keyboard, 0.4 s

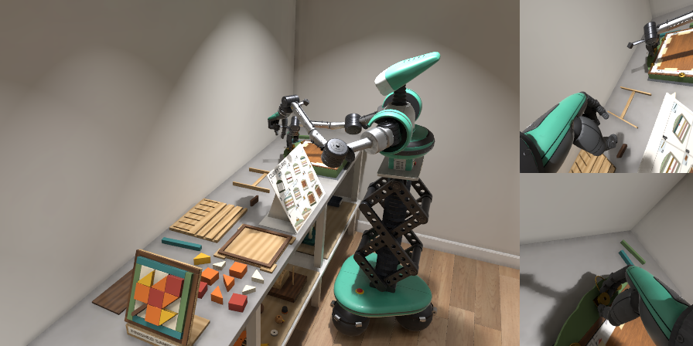R 181 1016 2472, -1 100 0, -1 0 100, 17, tips 13 30 124, 24 62 125, 6 61 124, -10 41 58, -22 40 52. L 93 740 1969, 0 100 0, 52 0 -86, 20, tips 15 -22 124, 15 -71 125, 6 -43 74, -10 -41 66, -21 -39 60. Base. Camera 1089, 0 43 90, 100 0 0

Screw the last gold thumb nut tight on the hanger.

R> d1 e9 thumb -4 -10 2 index 1 6 2 middle 0 2 1 L> x1
